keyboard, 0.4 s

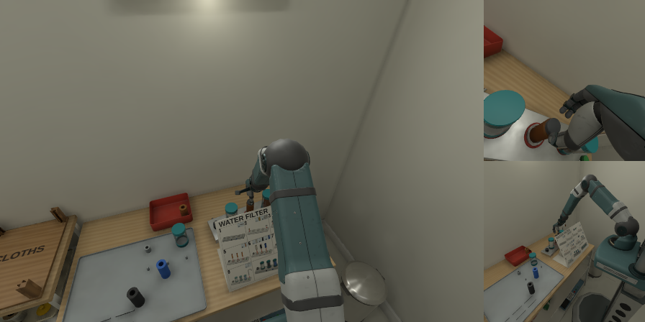R 40 778 695, 0 100 -4, -11 4 99, 42, tips 15 18 125, 21 75 125, 4 76 125. Base. Camera 940, 0 62 78, 100 0 0

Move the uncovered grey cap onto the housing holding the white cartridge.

> f19
